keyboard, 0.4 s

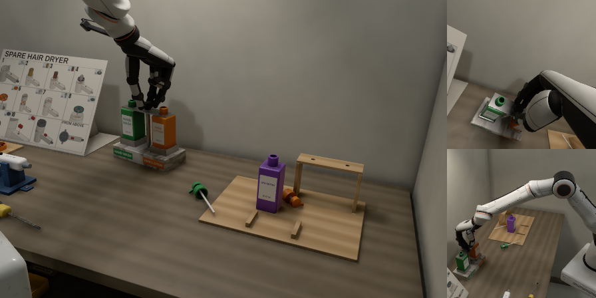R -204 306 1102, -1 100 1, 61 0 79, 19, tips 21 45 177, 34 85 178, 9 85 178, -15 61 79, -31 60 72. Base. Camera 1306, 1 37 93, 100 -4 0

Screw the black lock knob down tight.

> e34 x15 thumb 2 0 0
